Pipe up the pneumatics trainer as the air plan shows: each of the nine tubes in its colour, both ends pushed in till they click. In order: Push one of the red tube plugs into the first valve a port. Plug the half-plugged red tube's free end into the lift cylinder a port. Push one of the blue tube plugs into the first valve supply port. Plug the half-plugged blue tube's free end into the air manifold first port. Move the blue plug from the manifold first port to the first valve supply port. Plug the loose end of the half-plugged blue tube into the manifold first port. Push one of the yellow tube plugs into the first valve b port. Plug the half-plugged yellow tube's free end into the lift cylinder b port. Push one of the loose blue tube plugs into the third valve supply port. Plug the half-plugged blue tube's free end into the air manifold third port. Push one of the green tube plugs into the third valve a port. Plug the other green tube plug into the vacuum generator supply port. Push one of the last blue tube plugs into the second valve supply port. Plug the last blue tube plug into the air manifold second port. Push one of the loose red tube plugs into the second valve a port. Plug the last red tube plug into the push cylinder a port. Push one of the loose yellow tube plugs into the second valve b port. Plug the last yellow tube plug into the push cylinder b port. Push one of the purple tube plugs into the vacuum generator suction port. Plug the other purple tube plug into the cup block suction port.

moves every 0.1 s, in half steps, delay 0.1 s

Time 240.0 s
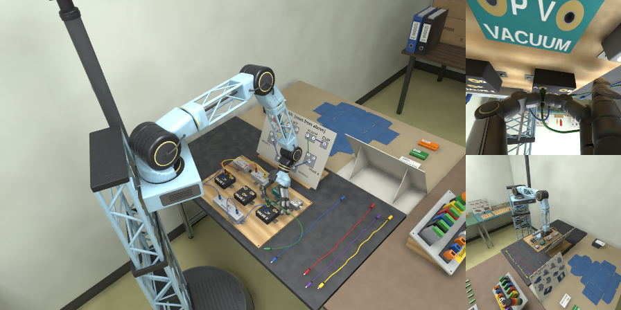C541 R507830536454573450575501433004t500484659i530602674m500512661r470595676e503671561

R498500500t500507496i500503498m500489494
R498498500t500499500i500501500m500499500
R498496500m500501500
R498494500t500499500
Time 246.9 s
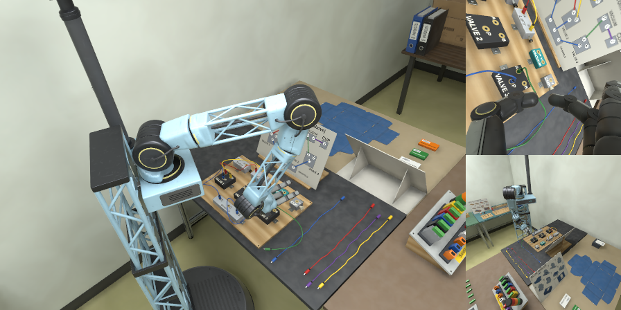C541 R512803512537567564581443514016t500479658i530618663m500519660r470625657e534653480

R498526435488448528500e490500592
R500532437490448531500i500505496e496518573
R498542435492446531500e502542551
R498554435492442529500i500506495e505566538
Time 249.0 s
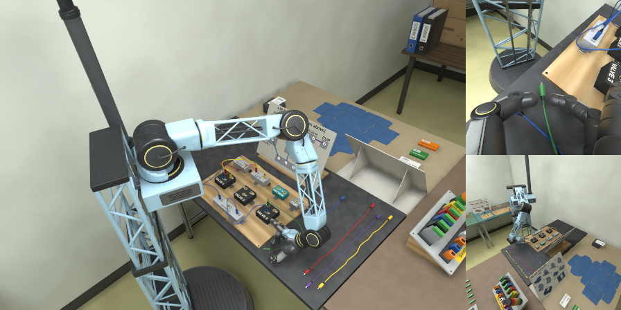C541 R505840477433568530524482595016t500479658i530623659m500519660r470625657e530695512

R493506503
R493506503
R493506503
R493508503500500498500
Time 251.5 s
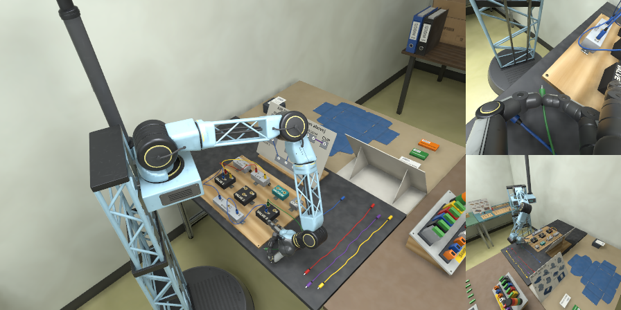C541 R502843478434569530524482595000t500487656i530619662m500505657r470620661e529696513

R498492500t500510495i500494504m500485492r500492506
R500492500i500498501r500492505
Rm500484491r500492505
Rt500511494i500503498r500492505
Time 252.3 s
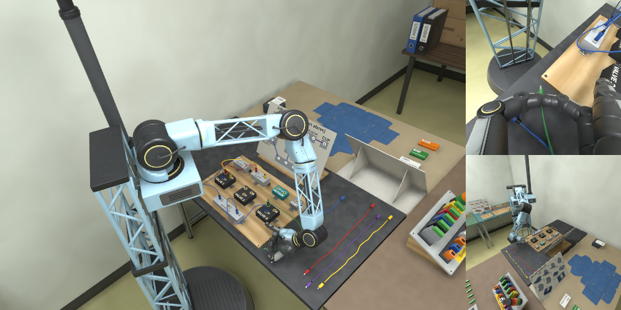C541 R502841478434569531524481595000t500488656i530605672m500505657r470608669e529695513

R498496500t500490501i500513491m500513502r500512492
R500496500t500489502i500519485m500516503
Rt500492501r500511491
R500498500m500506501r500508494
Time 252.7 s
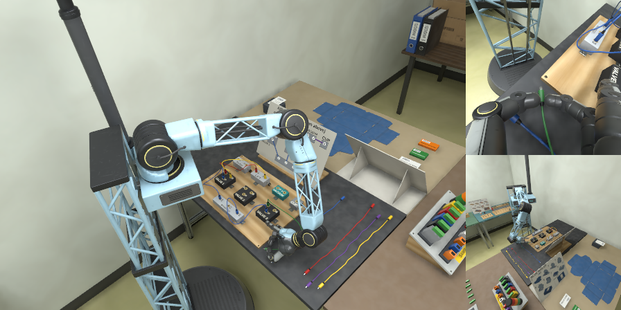C541 R502841478434569531524481595010t500481657i530614666m500515659r470617663e529695513

R500496500500502500500t500499500i500505496m500501500
R500494500498504500500i500504496
R503494496496510497500i500502498
R503496494494518497500m500499500
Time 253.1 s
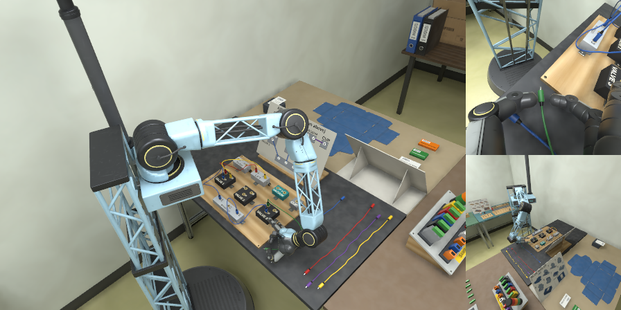C541 R502840478434569531526482595020t500477657i530623658m500521660r470625657e530694513

R503498493495526495500t500501500
R503500493493528495500m500499500
R502500492494522497500m500499500
R501504496496514497500
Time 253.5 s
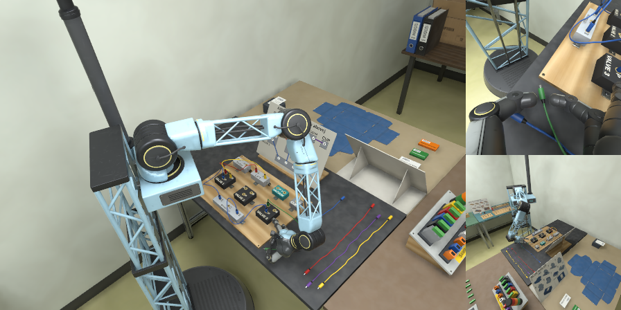C541 R503840477442572538540485590018t500478658i530625657m500520660r470625657e531691508

R500504498498508498500
hold
hold
hold
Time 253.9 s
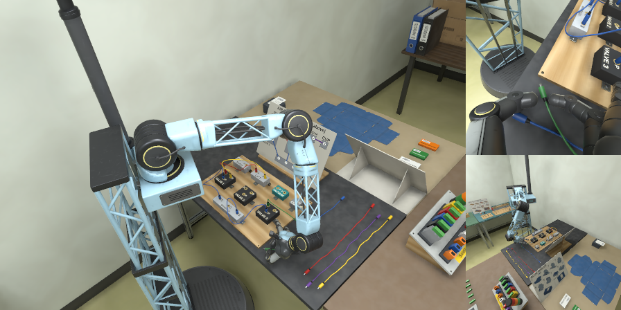C541 R503840476446574541546486587017t500478657i530625657m500519660r470625657e532690506

R498502502
R497504504
R495506507
R495506507
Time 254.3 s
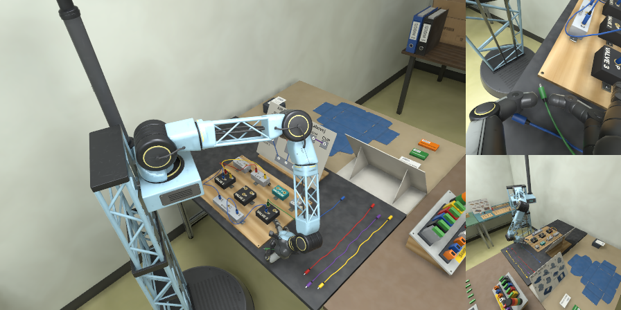C541 R503841477446574541546485587017t500478657i530625657m500519660r470625657e532691506

R493506505
R495508505
R495508505
R495508503
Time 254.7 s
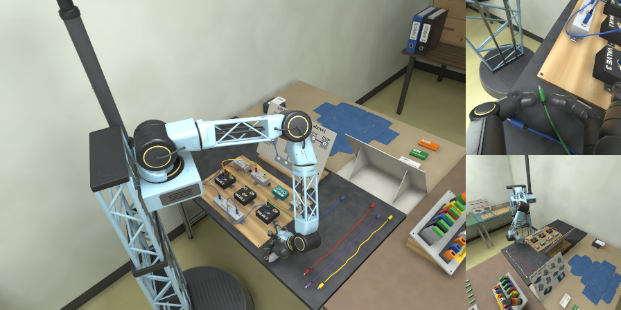C541 R502842478446574541546485588017t500478657i530625657m500519660r470625657e532692507

R498508502
R498510502
R500510502
R500510502
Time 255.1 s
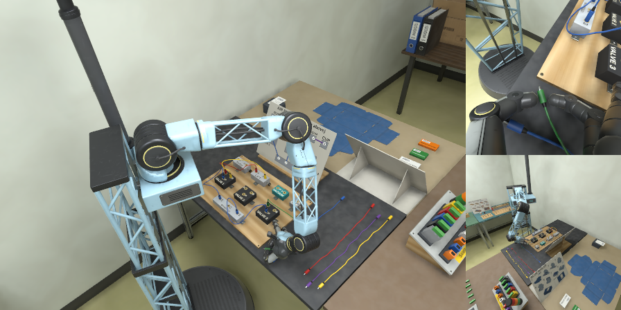C541 R501844478446573541546486588017t500478657i530625657m500519660r470625657e531693507

R500510502
R500498500t500500501
Rt500500502
hold
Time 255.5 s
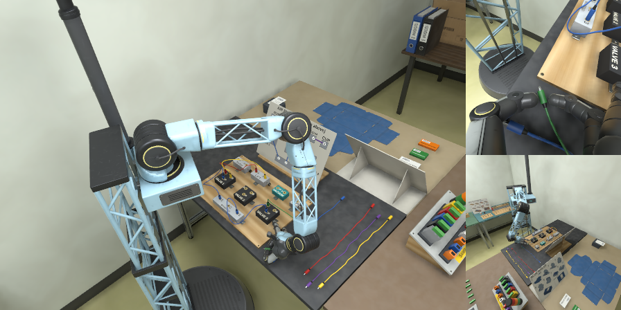C541 R501844478446574540546486588017t500479657i530625657m500519660r470625657e531694507

R500500500
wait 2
Rt500503500m500497500
Rt500505500m500495500
Rm500495500
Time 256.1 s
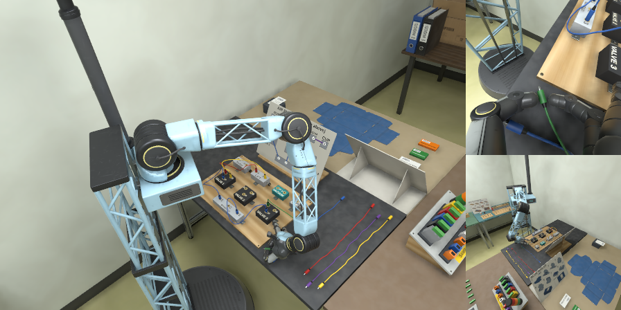C541 R501844479446574541546486588014t500480658i530625657m500518660r470625657e531694507

Rt500504500m500495500
Rt500504500m500495500
Rt500499500m500499500
Rt500502497i500497503m500494496r500498502
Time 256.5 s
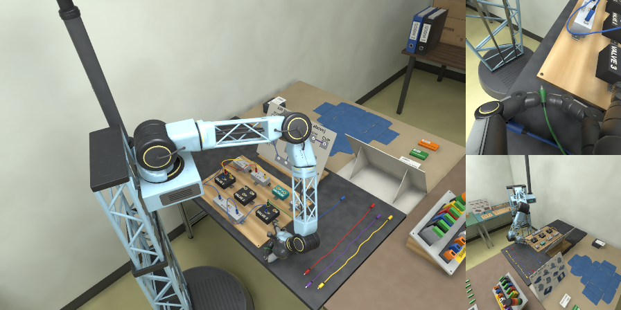C541 R501844479446574541546485588006t500484658i530625657m500513660r470625657e531694507

Rt500506495i500493506m500488492r500494505
Rt500510494i500493506m500484490r500492507
Rt500507496i500492506m500490494r500492506
R500496500t500505497i500492506m500493497r500492506
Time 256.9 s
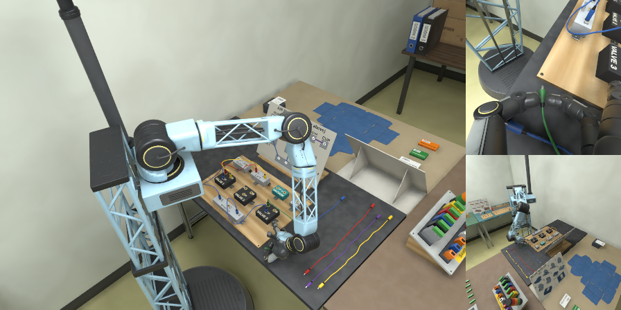C541 R501844479446574541546485588005t500483658i530618663m500512659r470619662e531694507

R500486500t500506496i500492506m500492496r500492506
R506480489500496502500t500507496i500492505m500490495r500492505
R518482469500492502500t500506496i500492505m500491495r500492505
R531488443500488502500t500505496i500493504m500493496r500492505
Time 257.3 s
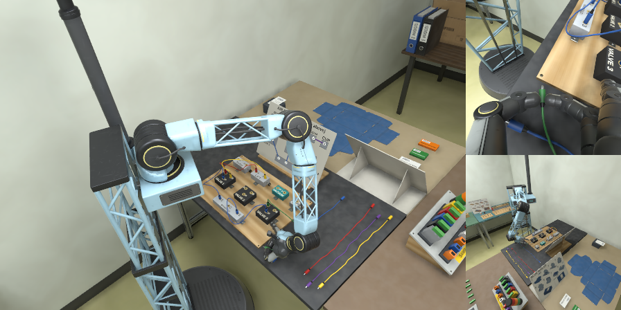C541 R502842478445574540545486588005t500483658i530610669m500512659r470611668e531692507

R542496423500482502500t500505497i500492504r500492505
R544502419500478500500t500506496m500492496r500493504
R538510430500478500500t500507496i500495503m500490495r500496502
R526516450500484500500t500508495i500495502m500488493
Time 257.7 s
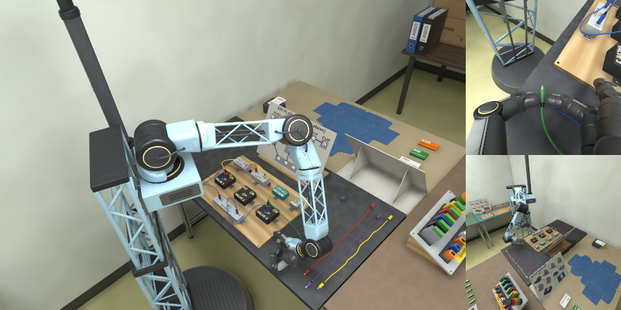C541 R509841464441573533535486593005t500483658i530600674m500512659r470601674e532695503

R516520472498490500500t500509494m500486492r500498500
R506516489498496498500t500512493m500482489r500497501
R503512496t500513492i500499500m500480488r500494503
Rr500491504
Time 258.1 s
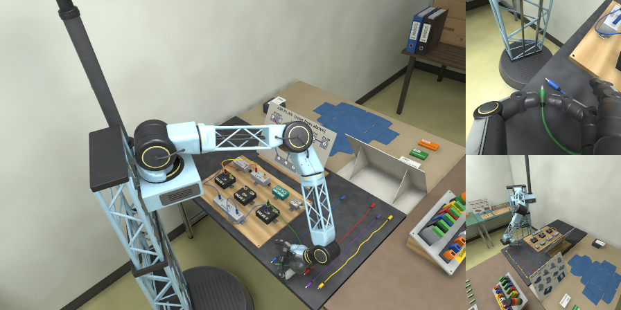C541 R513843457438573529526484595005t500483658i530595676m500512659r470605671e532700499

Rt500514492r500491504
hold
hold
R500500500500500500500m500480488r500493504
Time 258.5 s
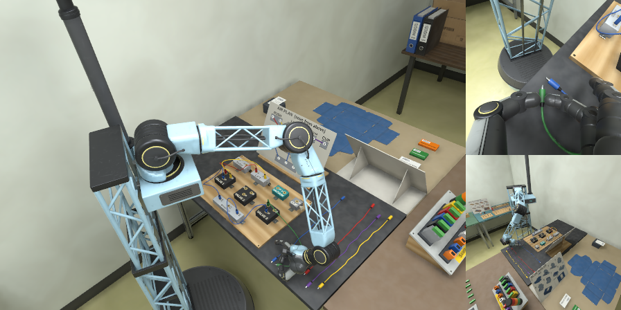C541 R513844457439573530525482595005t500483658i530594676m500512660r470604671e532700499

hold
hold
Rt500515491m500479487r500493504
R500500500500500500500
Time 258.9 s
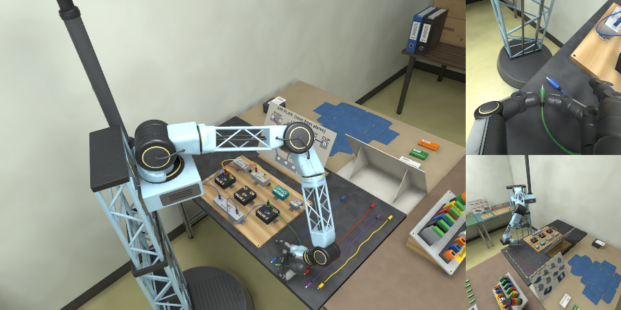C541 R513844456439573530524481595005t500483659i530594676m500512660r470602672e532699498

hold
hold
hold
hold
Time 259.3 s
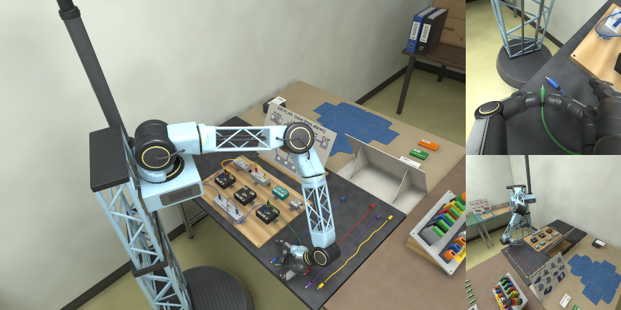C541 R513844456439573531524480595005t500484659i530594676m500512660r470600674e532699497

Rt500513492i500503499m500481489r500498501
Rt500505496i500513494m500492494r500506497
Rt500497498i500522488m500504499r500519488
Rt500493499i500521486m500509500r500516490
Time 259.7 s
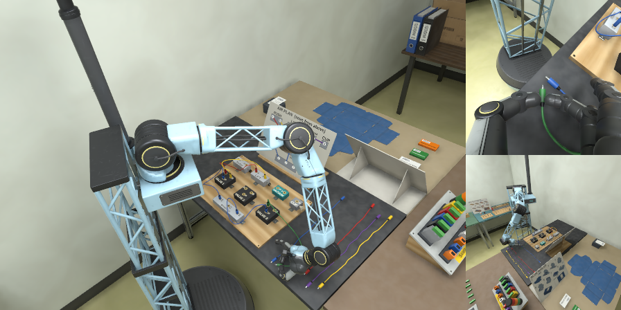C541 R513844456439573531524480595005t500484659i530599674m500512660r470601673e532699497

Rt500493500i500517487m500510501r500516488
Ri500509492m500506501r500510491
Rt500498500i500509492
Ri500505496
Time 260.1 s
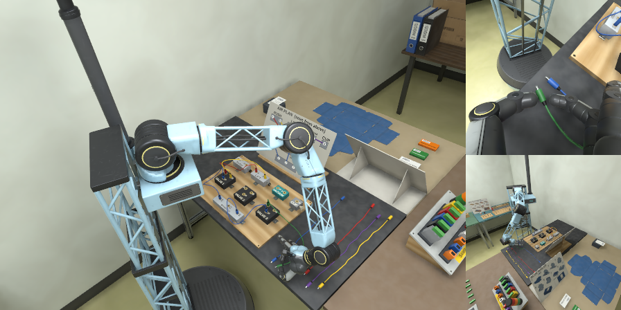C541 R513844456439573530524481595020t500478658i530620661m500521660r470621660e532699498

Ri500505496r500502499
Ri500502498
hold
Ri500501499
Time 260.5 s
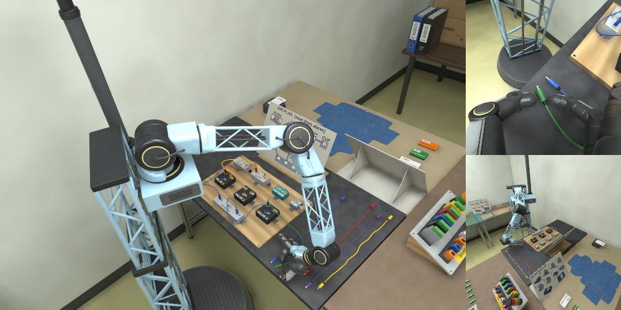C541 R513844456439573530524481595020t500477658i530624658m500521660r470626656e532699498

hold
hold
hold
R500498500500498502500t500501500i500501499m500499499
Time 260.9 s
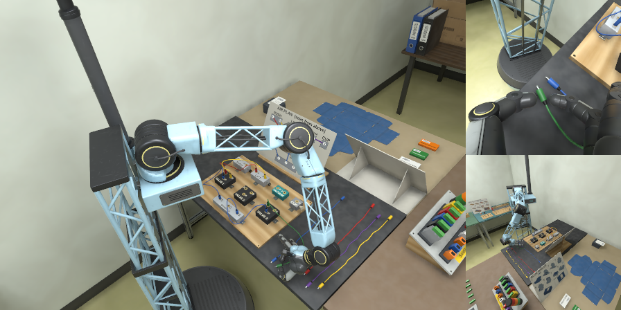C541 R513844456439573530524481595020t500477658i530623658m500521660r470625657e532699498

R502496500499492504500t500503499i500499500m500496498r500498502
R506496501499482506500t500501500i500501499m500499500r500499500
R510494502498474510500t500502499i500501499m500497499r500499501
R514492503497464514500t500500501i500505496m500500501r500501499
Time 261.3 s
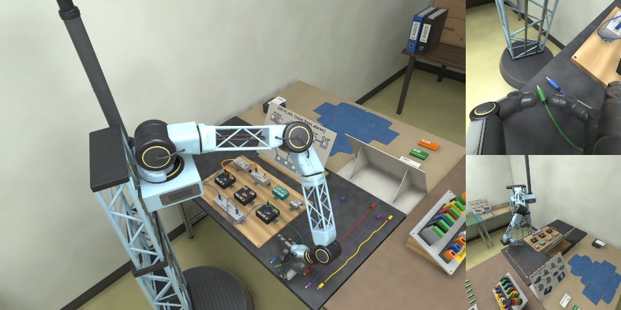C541 R514843456434571524516482597017t500478657i530620661m500519659r470622659e531701503

R513492505497458514500t500501500i500504497m500498500
R511494504496460511500i500504496m500501501r500503497
R510494502496466509500
R506498501497476507500r500503497
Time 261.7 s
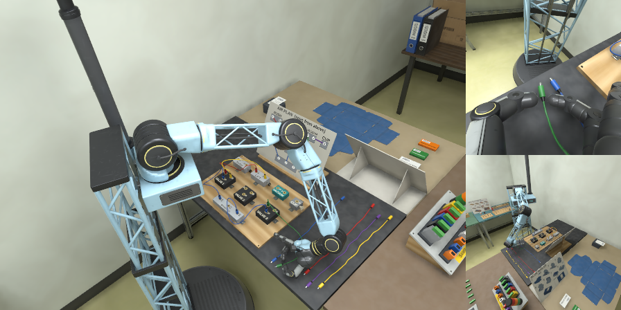C541 R516841457425566506494484599015t500479658i530623658m500518660r470622659e527705512

R504502501497486504500i500504496r500504496
R502502500498492502500i500503497
R500502500
hold
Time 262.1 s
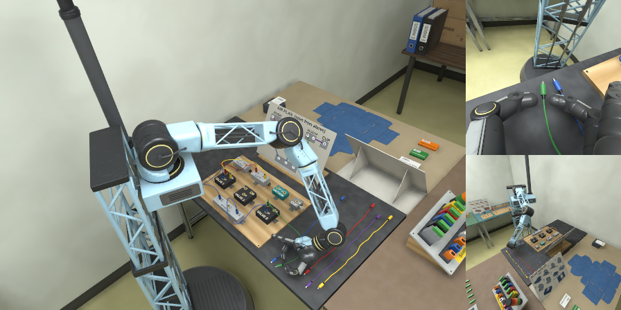C541 R517841457423564495482486597016t500479658i530621660m500519660r470622659e525709518

R500500500
Ri500503497
hold
hold
R496500499i500503497
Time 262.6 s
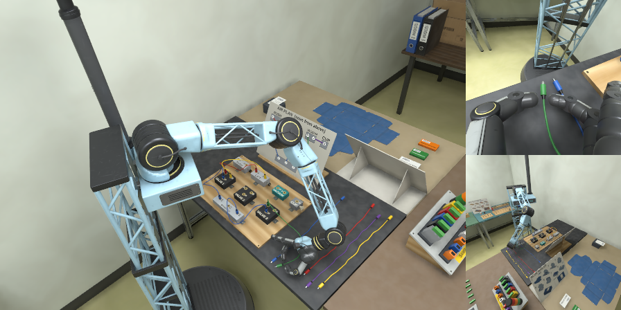C541 R517841457423564495482486597016t500479658i530619662m500519660r470622659e525709518

R492502500
R489504502i500503497
R490504500i500506494
R490504500502502500500
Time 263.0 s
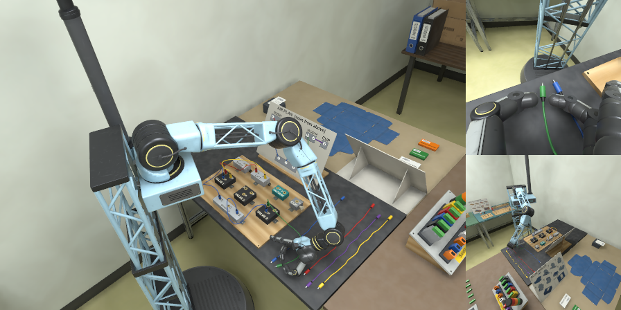C541 R515842457423564495482486597016t500479658i530618663m500519660r470622659e524709518

R490504500
R492504500
R492506500
R494508501
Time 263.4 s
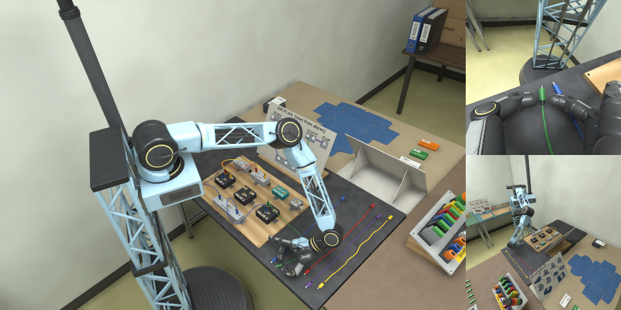C541 R513843457423563496482485597016t500479658i530619662m500519660r470622659e524709518

R496508499
R498508500
R498510500
R498512500
